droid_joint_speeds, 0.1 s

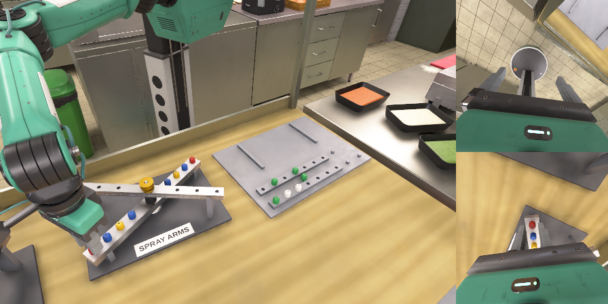R joints 42 84 -52 62 -90 79 -120, 451 -811 80, 1 0 -100, -99 -12 -1, 26. L joints 111 24 -81 123 -65 94 -79, 371 26 353, 1 0 -100, 0 -100 0, 110. Torso joints 713. Base. Camera 823 -899 549, -42 64 -65, 83 56 1

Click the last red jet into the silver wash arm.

[0.01, -0.01, 0.00, 0.00, -0.01, 0.03, 0.00, 1.00, 0.00, 0.00, 0.00, 0.00, 0.00, 0.00, 0.00, 0.00, 0.000, 0.000, 0.000, 0.00]
